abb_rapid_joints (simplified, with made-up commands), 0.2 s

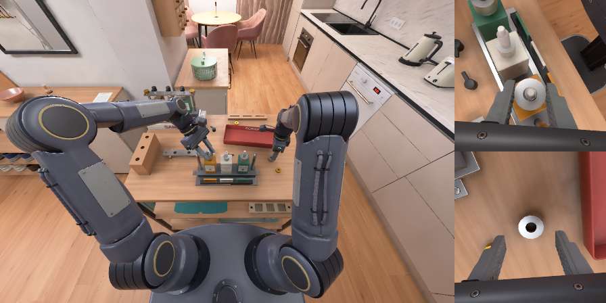R joints -26 45 -43 91 12 51 -90, 510 -239 65, -1 0 -100, 97 -24 -1, 58. L joints 2 33 13 93 7 70 69, 430 78 164, -29 -50 -82, -87 50 0, 35. Torso joints 578. Base. Head 0 53. Camera 48 0 683, 60 0 -80, 0 -100 0
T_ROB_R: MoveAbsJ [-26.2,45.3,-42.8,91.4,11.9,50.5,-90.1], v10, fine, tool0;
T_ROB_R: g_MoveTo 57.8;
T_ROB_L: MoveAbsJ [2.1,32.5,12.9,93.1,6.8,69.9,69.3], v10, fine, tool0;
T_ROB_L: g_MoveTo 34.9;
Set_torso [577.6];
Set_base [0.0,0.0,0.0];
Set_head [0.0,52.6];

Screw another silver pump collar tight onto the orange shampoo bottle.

T_ROB_R: MoveAbsJ [-26.1,45.3,-42.8,91.3,11.9,50.6,-90.1], v10, fine, tool0;
T_ROB_L: MoveAbsJ [2.3,32.8,12.8,93.4,6.8,69.3,69.0], v20, fine, tool0;
T_ROB_L: g_MoveTo 26.7;
Set_head [0.1,52.6];
